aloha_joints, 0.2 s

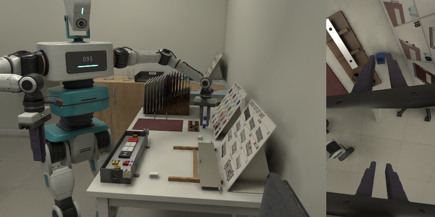R joints 80 74 -85 121 -95 88 5, 375 -326 148, 0 0 -100, 67 -74 0, 23. L joints 73 91 -104 68 102 -61 -91, 292 686 29, 0 0 -100, 91 42 0, 27. Torso joints 392. Base. Camera 1358 -638 579, -71 65 -26, 67 74 1
[1.274, 1.585, -1.818, 1.194, 1.788, -1.071, -1.587, 0.21, 1.397, 1.283, -1.477, 2.108, -1.652, 1.530, 0.090, 0.18, 0.392, 0.000, 0.000, 0.000]

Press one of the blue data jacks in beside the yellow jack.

[1.271, 1.584, -1.820, 1.193, 1.790, -1.065, -1.587, 0.21, 1.397, 1.283, -1.477, 2.108, -1.652, 1.530, 0.090, 0.18, 0.392, 0.000, 0.000, 0.000]
